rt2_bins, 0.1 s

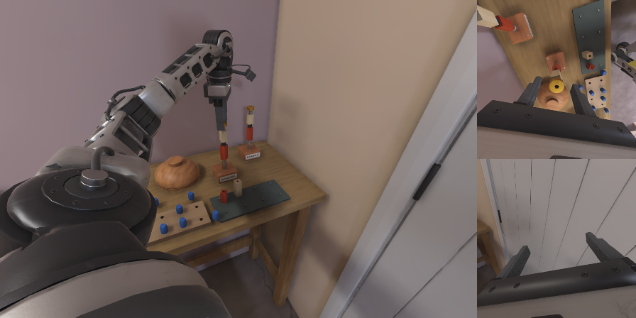R 339 -377 381, 92 35 -18, 39 -81 43, 110. L 389 588 210, 0 -1 -100, -64 -77 0, 58. Base. Head 55 33. Camera 91 73 465, 48 68 -55, 82 -57 0

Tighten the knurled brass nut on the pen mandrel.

0 128 128 128 128 128 128 0 128 128 128 129 127 127 214 128 128 128 128 128
